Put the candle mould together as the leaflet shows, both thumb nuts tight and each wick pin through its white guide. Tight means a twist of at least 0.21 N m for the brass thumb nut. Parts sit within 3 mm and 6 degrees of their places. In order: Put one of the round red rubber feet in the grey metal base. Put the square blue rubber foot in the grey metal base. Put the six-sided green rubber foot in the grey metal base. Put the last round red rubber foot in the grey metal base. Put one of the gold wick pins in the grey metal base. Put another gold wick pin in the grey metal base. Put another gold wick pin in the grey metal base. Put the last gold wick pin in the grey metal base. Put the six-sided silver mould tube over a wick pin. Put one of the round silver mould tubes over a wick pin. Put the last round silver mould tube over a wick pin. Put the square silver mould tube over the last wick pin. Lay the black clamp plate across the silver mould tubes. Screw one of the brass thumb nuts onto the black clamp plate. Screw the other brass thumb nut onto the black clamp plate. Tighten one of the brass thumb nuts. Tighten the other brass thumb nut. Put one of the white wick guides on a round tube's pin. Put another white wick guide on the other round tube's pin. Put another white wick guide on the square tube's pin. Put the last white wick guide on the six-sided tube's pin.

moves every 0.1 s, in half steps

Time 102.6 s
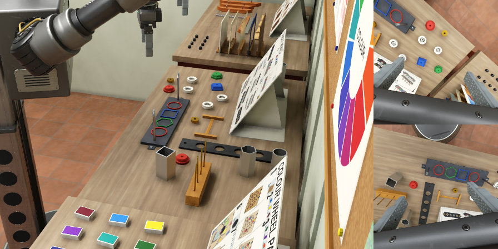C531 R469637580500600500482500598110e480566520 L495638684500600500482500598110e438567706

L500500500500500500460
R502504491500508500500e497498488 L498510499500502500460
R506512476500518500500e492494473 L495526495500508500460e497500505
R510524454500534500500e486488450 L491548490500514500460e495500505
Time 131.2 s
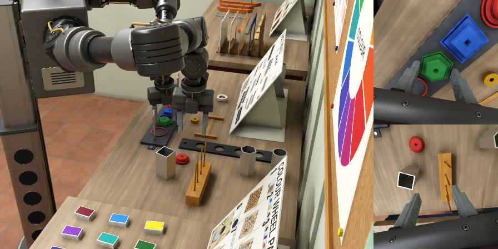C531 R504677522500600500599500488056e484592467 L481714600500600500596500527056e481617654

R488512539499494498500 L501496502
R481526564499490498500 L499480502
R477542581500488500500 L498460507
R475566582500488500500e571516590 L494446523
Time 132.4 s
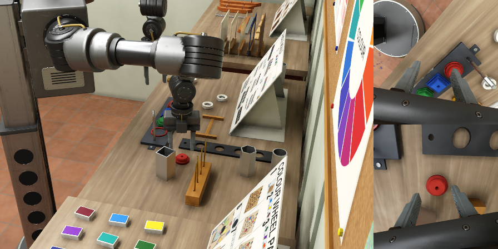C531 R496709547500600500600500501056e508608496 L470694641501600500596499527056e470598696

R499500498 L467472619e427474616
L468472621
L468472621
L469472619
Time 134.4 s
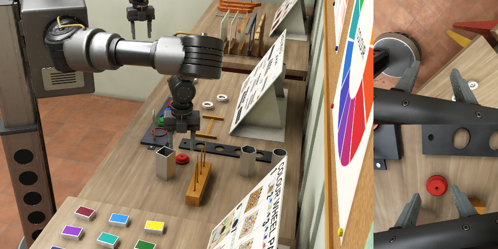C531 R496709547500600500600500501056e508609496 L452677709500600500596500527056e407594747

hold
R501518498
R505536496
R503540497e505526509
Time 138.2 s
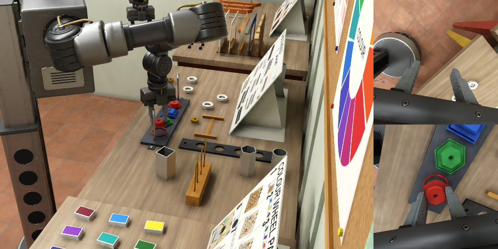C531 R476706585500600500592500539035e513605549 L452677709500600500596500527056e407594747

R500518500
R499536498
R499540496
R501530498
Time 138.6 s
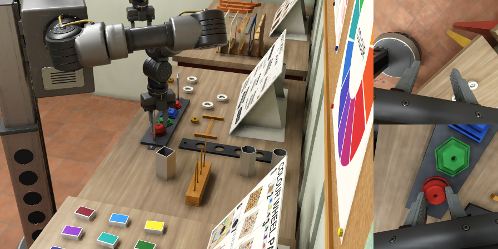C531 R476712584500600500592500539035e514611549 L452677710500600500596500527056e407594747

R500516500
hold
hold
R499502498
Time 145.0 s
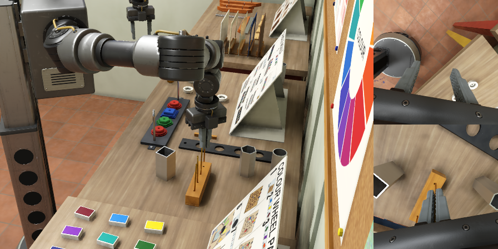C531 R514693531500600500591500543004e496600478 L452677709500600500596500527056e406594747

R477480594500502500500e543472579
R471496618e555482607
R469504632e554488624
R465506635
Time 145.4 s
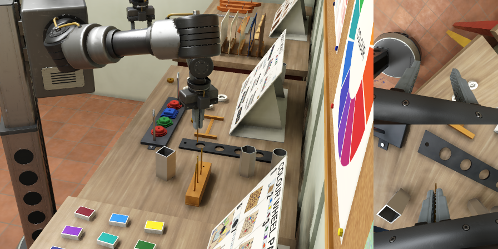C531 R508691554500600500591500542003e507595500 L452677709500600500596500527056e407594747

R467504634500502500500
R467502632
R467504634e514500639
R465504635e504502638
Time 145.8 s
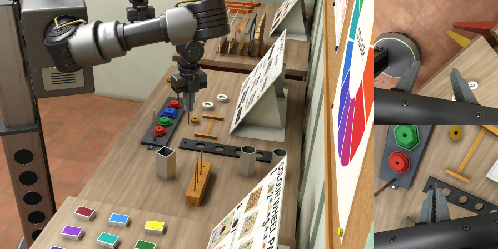C531 R501692583500600499591500541003e512595530 L452677709500600500596500527056e407594747

R467504634502502499500e493506635
R467504632e483508630
R467504634
R469504627
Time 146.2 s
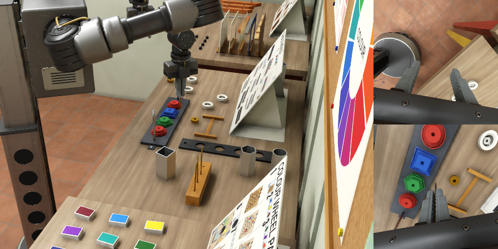C531 R494692611500600499592500540003e509597559 L452677710500600500596500527056e407594747

R471504618502502499500
R478502590
R486500560
R494500529
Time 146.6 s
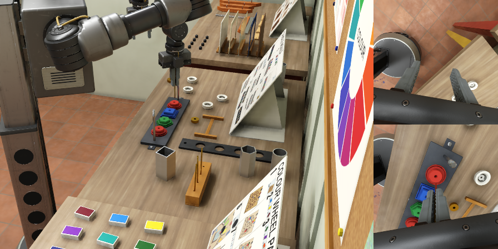C531 R489693631500600500592500539003e502599577 L452677710500600500596500527056e407594747

R500500506
hold
R500500500
R500502500
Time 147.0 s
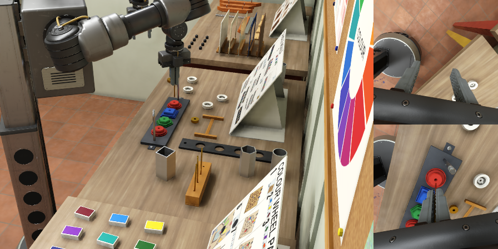C531 R489693632500600500592500539003e502599578 L452677709500600500596500527056e407594747

R499516498
R501532496
R501536498
R501530498
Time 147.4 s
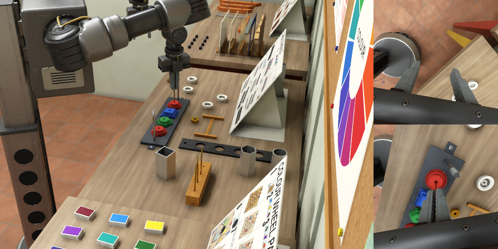C531 R489699632500600500592500539003e502603578 L452677709500600500596500527056e407594747

R502526499
R499524498
R500516500
hold
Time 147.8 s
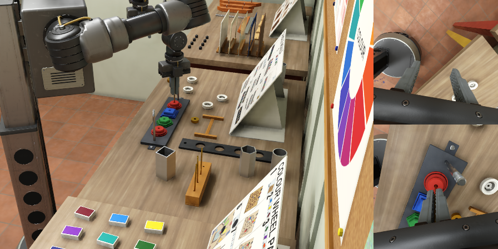C531 R489703632500600500592500539003e502607579 L452677710500600500596500527056e407594747

hold
hold
R499502498500500500519
hold
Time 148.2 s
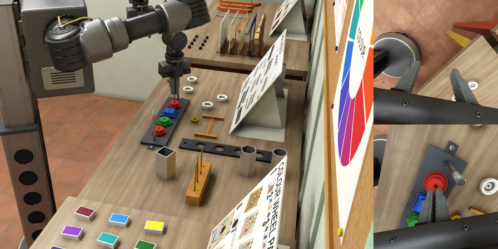C531 R489703632500600500592500539010e502607579 L452677710500600500596500527056e407594747

hold
hold
R500486500
R500466500
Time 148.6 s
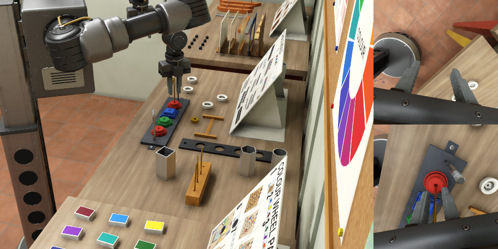C531 R489702632500600500592500539022e502606579 L452677709500600500596500527056e407594747

R500436500
R500408500
R500402494
R503414481
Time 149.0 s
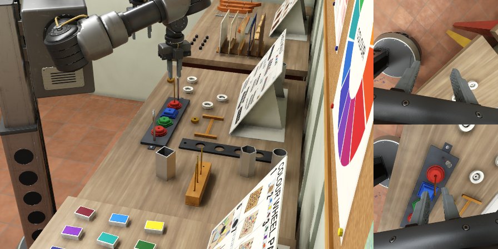C531 R489683631500600500592499539022e501594576 L452677710500600500596500527056e407594747

R510444454
R517470420e521468428
R522494394
R524502379
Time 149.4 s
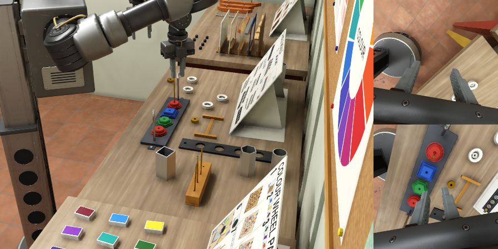C531 R493678613501600501592499539022e506587560 L452677710500600500596500527056e407594747

R524506373498498501500
R525506368498498501500
R524506371
R526504370e500500369
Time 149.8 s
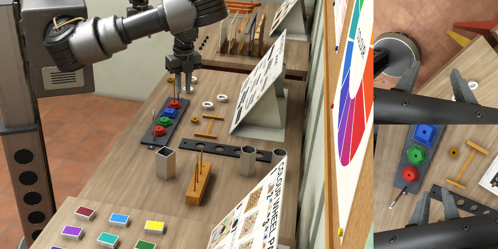C531 R498679586500600500592500540022e510588534 L452677710500600500596500527056e407594747

R526506370498498501500e488494370
R526506370e476486372
R524504373e468492372
R524504373e461508370
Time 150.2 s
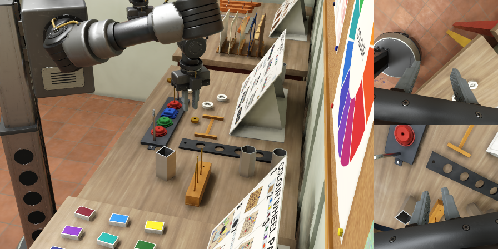C531 R503680558500600500591500541022e506587506 L452677709500600500596500527056e407594747

R524506373500498500500e453520370
R526506372e444524377
R525506375e439526388
R522508379
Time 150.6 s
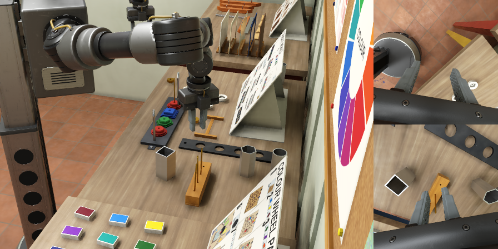C531 R509682531500600501591500542022e494592479 L452677709500600500596500527056e407594747

R517508399
R513510430
R509508460
R506504484
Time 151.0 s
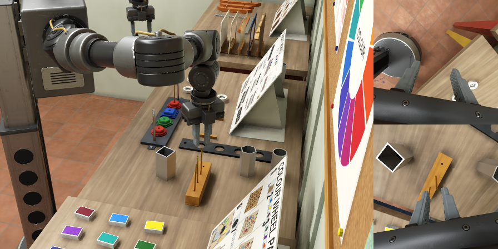C531 R511684518500600501591500542022e485597466 L452677709500600500596500527056e407594747

hold
hold
hold
R501516504
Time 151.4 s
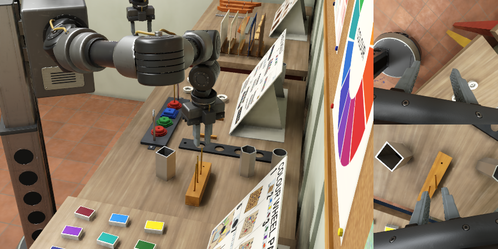C531 R511684518500600500591500542022e485597466 L452677709500600500596500527056e407594747

R502534506
R501552504
R501562502500498500500
R500566500e515526510
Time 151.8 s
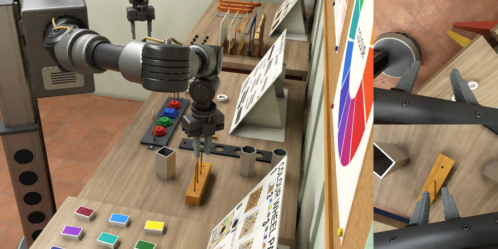C531 R511695519500600500591500542022e488602468 L452677709500600500596500527056e407594747

R500560500500500500500
R500546500
R500532500
R500516500
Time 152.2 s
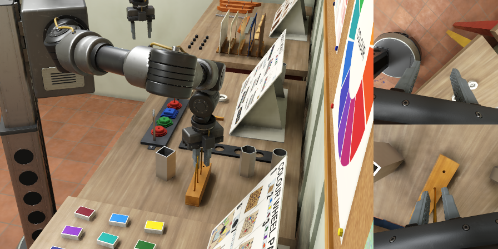C531 R512705519500600500591500542022e491607470 L452677709500600500596500527056e407594747

Re499510498
hold
hold
R500500500500500500478
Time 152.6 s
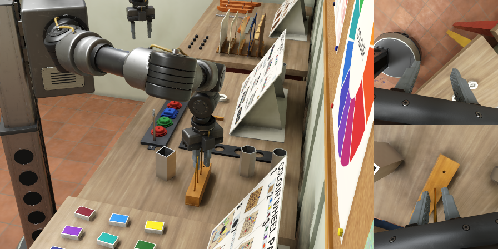C531 R511705519500600500591500542022e491608469 L452677709500600500596500527056e407594747

hold
hold
hold
R502496499
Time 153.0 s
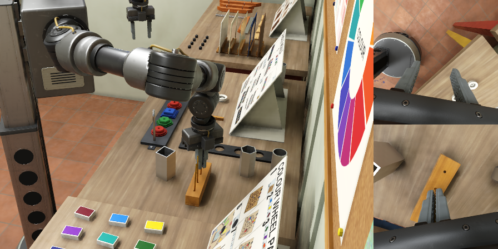C531 R511705519499600500591501542004e491608469 L452677709500600500596500527056e407594747

R502478499
R501454502
R499436511
R494430524
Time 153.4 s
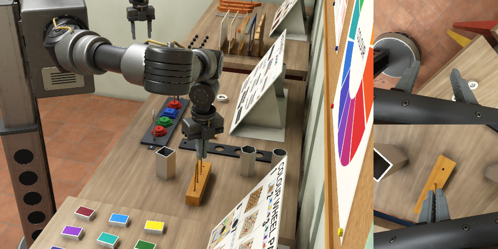C531 R511695520500600500591500542004e489604468 L452677709500600500596500527056e407594747

R487450556
R476476586e546466566
R470496608
R468502621500502500500
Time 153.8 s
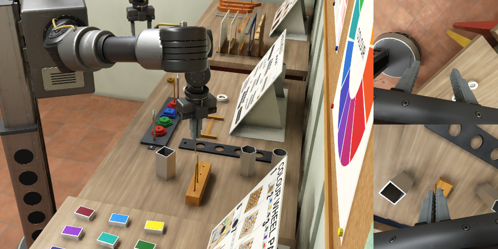C531 R506690539500600499591500542003e497597481 L452677709500600500596500527056e407594747

R466506628
R464506629e557490634
R463504627e544490639
R463504627e532494643
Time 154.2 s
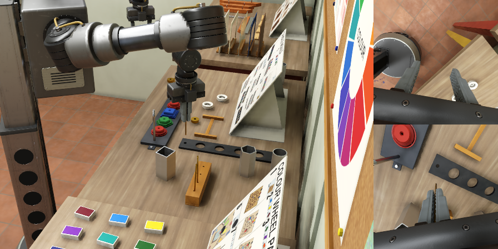C531 R498691566500600499591500541003e510595510 L452677709500600500596500527056e407594747

R464504629502502499500e521500642
R466504628e510502638
R466504628e499504637
R465504626500502500500e490504632
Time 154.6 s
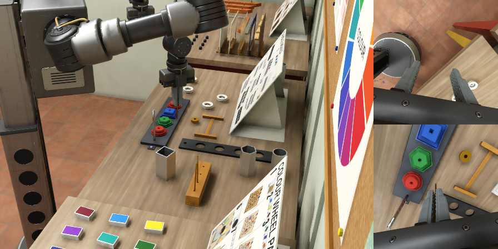C531 R491692594500600499592500540003e512595540 L452677709500600500596500527056e407594747

R465504620
R469504611
R476502584
R485502556
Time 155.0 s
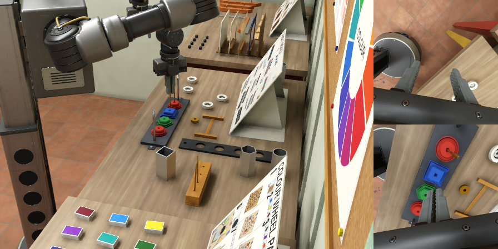C531 R485693615500600499592500540003e507597564 L452677710500600500596500527056e407594747

R493500525
R498500507502500501500
hold
hold
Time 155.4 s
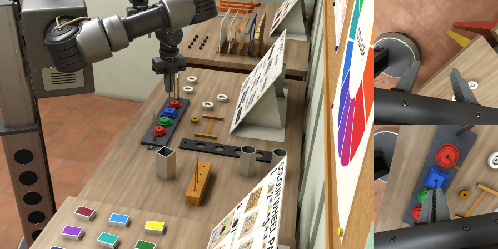C531 R484693617500600500592500539003e507598566 L452677709500600500596500527056e407594747

hold
hold
R501518498
R503534497
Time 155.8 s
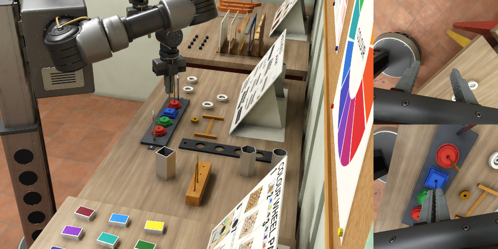C531 R484696617500600500592500539003e507599566 L452677709500600500596500527056e407594747

R503536497
R502530499
R498526501
R500524500
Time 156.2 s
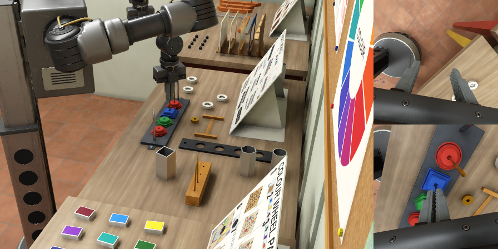C531 R485702617500600500592500540003e508604568 L452677709500600500596500527056e407594747

R500514500
hold
hold
R500502500
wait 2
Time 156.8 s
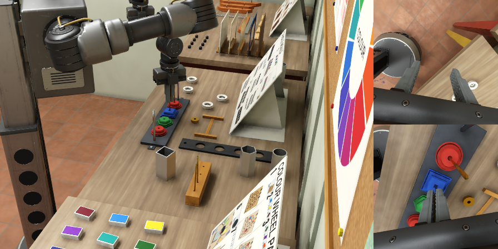C531 R485703617500600500592500539003e508606568 L452677709500600500596500527056e407594747

R500502500500500500519
hold
hold
hold
hold
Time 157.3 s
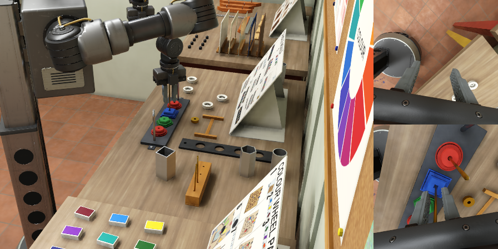C531 R485703617500600500592500539022e508606568 L452677709500600500596500527056e407594747

hold
R499488498
R500468500
R500440500
